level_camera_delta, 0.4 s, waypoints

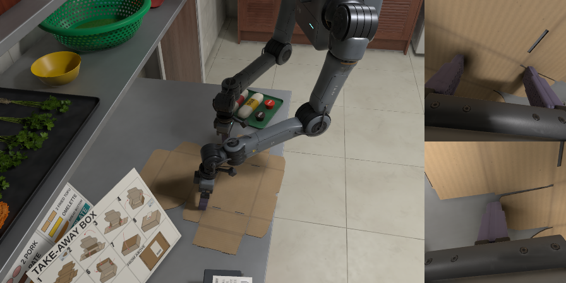R 2 1136 1254, 0 100 1, -31 1 -95, 0. L -90 1137 964, -20 98 1, -4 0 -100, 94. Base. Camera 1155, -3 67 74, 100 5 0

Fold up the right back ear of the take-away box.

R495467484499500500501 L501512501500500501500 B500500500
